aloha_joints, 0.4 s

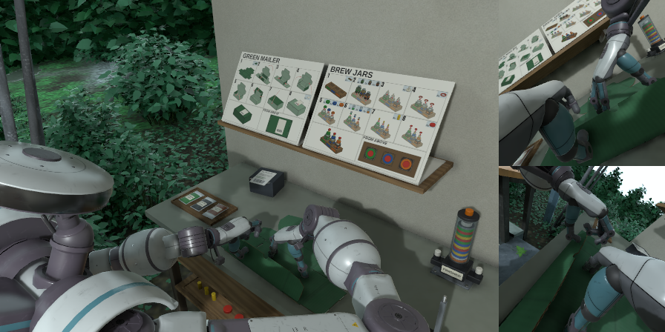R joints 104 43 -83 94 99 -54 -39, 744 -73 21, 1 1 -100, 14 99 1, 119, tips 22 -14 152, 30 130 154, 5 133 154. L joints 61 37 -49 126 -7 -70 57, 720 60 55, 53 -7 -85, -84 11 -53, 25, tips 24 -27 132, 25 -90 135, 8 -54 93. Torso joints 381. Camera -79 -652 918, 67 58 -46, 63 -77 -7
[1.061, 0.639, -0.856, 2.197, -0.119, -1.214, 0.990, 0.21, 0.024, -0.027, 0.132, 0.025, -0.090, 0.135, 0.008, -0.054, 0.093, 1.820, 0.750, -1.452, 1.644, 1.735, -0.951, -0.678, 1.00, 0.022, -0.014, 0.152, 0.030, 0.130, 0.154, 0.005, 0.133, 0.154, 0.381]

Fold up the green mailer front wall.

[1.109, 0.674, -0.848, 2.272, 0.057, -1.324, 0.937, 0.21, 0.024, -0.027, 0.133, 0.024, -0.090, 0.136, 0.008, -0.054, 0.093, 1.827, 0.734, -1.470, 1.630, 1.726, -0.982, -0.675, 1.00, 0.022, -0.014, 0.152, 0.030, 0.130, 0.154, 0.009, 0.125, 0.156, 0.381]
